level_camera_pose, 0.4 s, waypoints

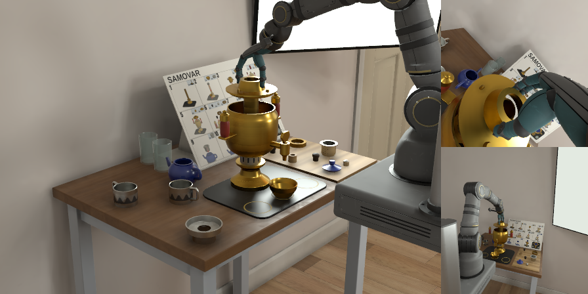R 80 428 1657, 0 100 0, -73 0 68, 60, tips 12 5 105, 20 78 106, 5 78 105. Base. Camera 730, 0 35 94, 100 1 0
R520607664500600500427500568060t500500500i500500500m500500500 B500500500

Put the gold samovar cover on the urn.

R520619664500600500427500568046t502535493i499482499m500481497
